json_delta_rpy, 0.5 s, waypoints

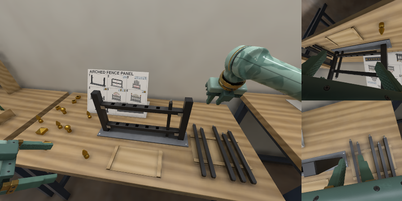R 519 -372 273, 39 -16 -91, -38 -92 0, 28. L 448 223 215, 29 -65 -70, 92 40 0, 110. Base. Head -14 36. Camera 198 -22 561, 79 -20 -58, -25 -97 0

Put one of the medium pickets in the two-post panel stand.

{"right": {"position": {"x": 32.9, "y": -41.1, "z": -166.1}, "rotation": {"roll": 14.5, "pitch": 31.8, "yaw": 4.3}}, "left": {"position": {"x": 0.2, "y": 0.1, "z": -0.1}}, "base": {"forward": 0.1, "left": 0.0, "turn_left": 0.0}}
